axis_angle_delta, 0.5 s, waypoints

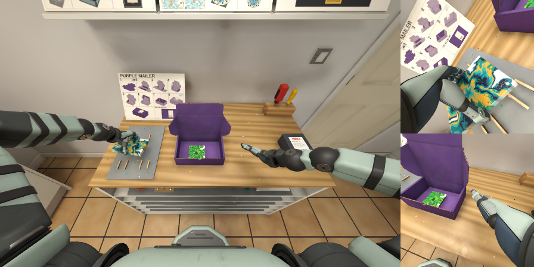R 416 -183 996, -11 66 -74, 96 -10 -24, 23, tips 47 87 62, 22 120 81, 4 126 89, -15 121 82. L 526 349 955, -12 2 -99, -98 18 12, 81, tips 14 15 101, 18 -94 102, 3 -93 104, -10 -92 101. Base. Head 0 50. Camera 131 0 1522, 64 0 -77, 0 -100 0

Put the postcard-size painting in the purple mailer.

right position: 0.1 0.0 0.0; gripper: 2.3; thumb: 0.0 0.0 0.0; index: 0.0 0.0 0.0; middle: 0.0 0.3 -0.4; ring: 0.0 0.0 0.0
left position: 0.0 0.0 0.8; rotation: 0.00 1.00 0.05 0.3; thumb: -0.2 -1.4 0.3; index: 0.0 1.1 0.4; middle: 0.0 0.8 0.1; ring: 0.0 0.4 0.1
base: 0.0 0.0 0.0
head: 0.2 0.0
